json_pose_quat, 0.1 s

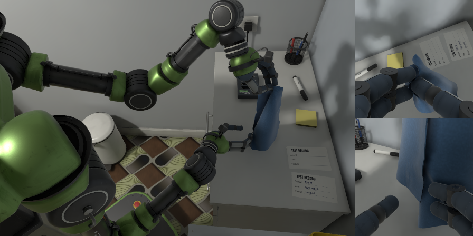R 580 -213 666, 94 -20 -28, -18 -98 8, 33, tips 0 -26 146, 12 24 147, -12 25 147. L 630 -237 898, 49 -45 -74, -85 -41 -31, 0, tips 0 6 143, 12 -7 145, -12 -7 145. Camera 147 -516 1480, 30 51 -81, 77 -62 -11
{"right": {"position": [0.580, -0.213, 0.666], "rotation": [0.088, 0.797, -0.048, 0.595], "gripper": 0.033, "thumb": [0.000, -0.026, 0.146], "index": [0.012, 0.024, 0.147], "middle": [-0.012, 0.025, 0.147]}, "left": {"position": [0.630, -0.237, 0.898], "rotation": [0.046, 0.762, -0.539, 0.356], "gripper": 0.000, "thumb": [0.000, 0.006, 0.143], "index": [0.012, -0.007, 0.145], "middle": [-0.012, -0.007, 0.145]}}

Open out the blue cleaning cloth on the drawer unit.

{"right": {"position": [0.601, -0.221, 0.662], "rotation": [0.088, 0.797, -0.046, 0.595], "thumb": [0.000, -0.025, 0.146]}, "left": {"position": [0.629, -0.237, 0.898], "thumb": [0.000, 0.001, 0.141], "index": [0.012, -0.003, 0.144], "middle": [-0.012, -0.002, 0.143]}}
